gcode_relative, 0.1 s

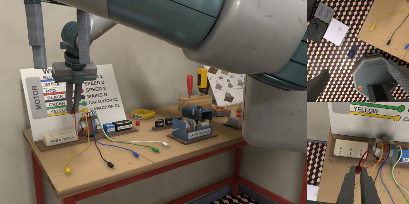R 693 -94 950, 33 -22 -92, -58 -82 -1, 12. L 500 148 1133, 0 0 -100, 0 -100 0, 128. Base. Camera 100 611 1174, 37 -90 -22, -92 -38 0

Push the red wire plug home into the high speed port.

T1 G91 G1 X9.7 Y-8.0 Z-8.4 A-2.6 B-3.3 C0.3 S0.0
